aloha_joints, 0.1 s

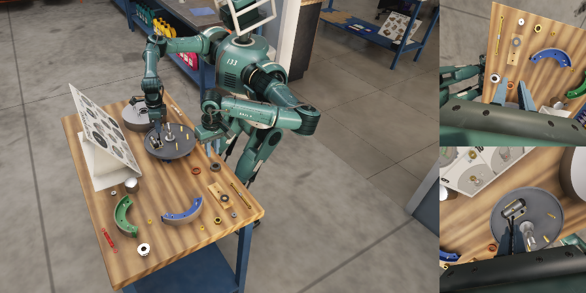R joints 102 0 -100 70 -75 84 -90, 481 64 144, 0 1 -100, -37 -93 -1, 4. L joints 124 75 -109 112 104 -99 127, 384 359 207, -1 -1 -100, 100 1 -1, 22. Torso joints 386. Base. Camera 767 1065 947, -38 -64 -67, -87 50 1
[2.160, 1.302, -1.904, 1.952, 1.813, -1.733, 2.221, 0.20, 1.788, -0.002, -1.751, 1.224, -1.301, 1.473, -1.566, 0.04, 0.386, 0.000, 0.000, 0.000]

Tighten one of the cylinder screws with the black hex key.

[2.160, 1.302, -1.904, 1.952, 1.813, -1.733, 2.221, 0.20, 1.760, 0.004, -1.711, 1.227, -1.339, 1.503, -2.082, 0.00, 0.386, 0.000, 0.000, 0.000]
